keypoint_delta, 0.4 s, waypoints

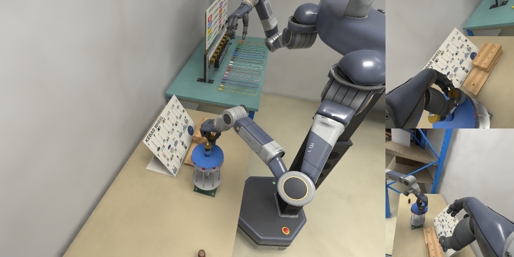R 201 381 990, -3 91 -42, -82 -26 -50, 56, tips 15 11 124, 24 82 125, 7 82 126, -10 40 66, -21 39 60. L 61 701 640, 0 100 0, 72 0 -69, 14, tips 21 -32 123, 24 -65 126, 5 -57 123, -10 -42 57, -22 -41 52. Base. Camera 1753, -3 71 71, 100 4 0

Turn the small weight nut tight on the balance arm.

R500500502501500499501500499t500500500i500500500m500500500r500500499l500500500 L500500502491499509510500490t490477491i498518494m500503498r499499499l500499499 B500500500
